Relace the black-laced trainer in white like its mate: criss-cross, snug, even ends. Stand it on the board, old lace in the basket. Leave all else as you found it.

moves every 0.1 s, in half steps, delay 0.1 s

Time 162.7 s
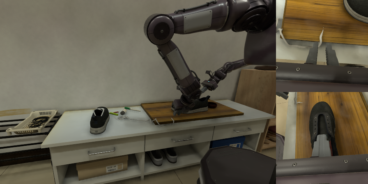C516 R616569491426565481476500597000e727489471 L560588440486582556597500525017e517479374

R502498499501498502500
hold
R502500499500500500500
L498508509504502501500
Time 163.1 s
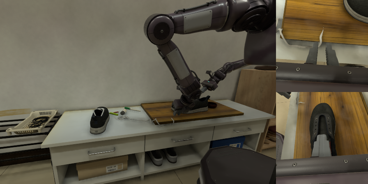C516 R616569492426564481475500597000e727489471 L560588440486582556597500525017e517479374

L491526526514506504500
L488540537520508505503e513548530
L487542539523508506500
L490534530518506505500
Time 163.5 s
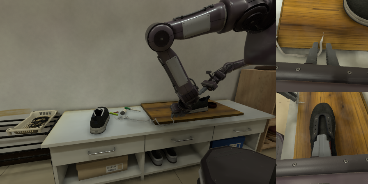C516 R616569492426564481475500597000e727489471 L558596447486573566598500520017e519488379

L496524516
L501516502
hold
L501502498
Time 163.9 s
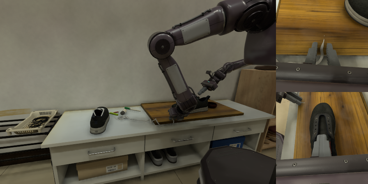C516 R616569491426564481475500597000e727489471 L557600449486570570598500519020e521492382

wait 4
L501502498500500500495
hold
hold
L501502498498500501495
